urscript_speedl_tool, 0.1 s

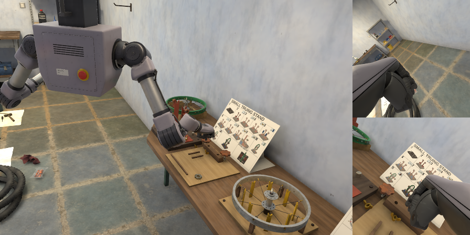R 219 759 1347, 25 95 18, 78 -31 54, 0, tips 21 44 80, 20 47 125, 5 44 74, -11 40 66, -27 37 60. L -688 588 1617, 0 100 0, 17 0 -99, 0, tips 21 -44 81, 20 -47 125, 5 -44 74, -11 -40 66, -27 -38 60. Base. Camera 871, 3 42 90, 100 -6 0

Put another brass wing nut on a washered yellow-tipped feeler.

speedl(in_tool([-0.046, -0.015, 0.127, -0.52, 0.09, -0.24]), a=5) # right
rq_move(255) # right
set_thumb([0.000, 0.000, 0.000]) # right
set_index([0.000, 0.000, 0.000]) # right
set_middle([0.000, 0.000, 0.000]) # right
set_ring([0.000, 0.000, 0.000]) # right
set_little([0.000, 0.000, 0.000]) # right
speedl(in_tool([0.000, 0.000, 0.000, 0.00, 0.00, 0.00]), a=5) # left
rq_move(255) # left
set_thumb([0.000, 0.000, 0.000]) # left
set_index([0.000, 0.000, 0.000]) # left
set_middle([0.000, 0.000, 0.000]) # left
set_ring([0.000, 0.000, 0.000]) # left
set_little([0.000, 0.000, 0.000]) # left
set_base([0.000, 0.000, 0.00])
